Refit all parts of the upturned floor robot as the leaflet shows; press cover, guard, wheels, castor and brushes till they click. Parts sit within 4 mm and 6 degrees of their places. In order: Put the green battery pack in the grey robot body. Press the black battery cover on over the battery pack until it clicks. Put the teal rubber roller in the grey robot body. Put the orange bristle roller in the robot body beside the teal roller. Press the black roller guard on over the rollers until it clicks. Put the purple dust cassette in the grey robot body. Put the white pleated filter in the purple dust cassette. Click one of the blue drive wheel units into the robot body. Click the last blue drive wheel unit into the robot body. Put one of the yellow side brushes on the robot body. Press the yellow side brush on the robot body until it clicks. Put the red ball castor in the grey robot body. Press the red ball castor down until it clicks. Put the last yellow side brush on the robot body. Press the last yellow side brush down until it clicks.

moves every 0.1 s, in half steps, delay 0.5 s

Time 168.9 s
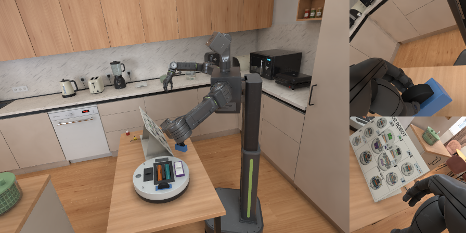C525 R471629669500600500431500428045t513510604i520568605m506568605r492534556l482533550e559594683 L487684539500600500449500414014t513474604i520448605m506447605r492467549l483467544e497613452

L417486437500452500500
L425496446498458501500
L438508456498464501500
L453522467498472501500t501489497m499506497r499499499l500499499
L468526478500480500500
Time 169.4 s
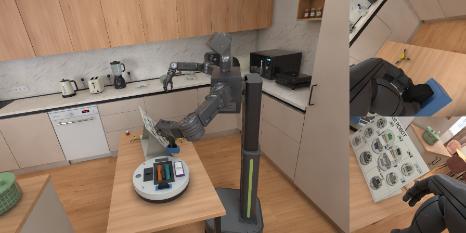C525 R471629669500600500431500428045t513510604i520568605m506568605r492534556l482533550e558594683 L472674520501600499482499402014t512474604i520448605m506447605r492467549l483467544e508605441

L482520489
hold
hold
L502500499500500503500
hold
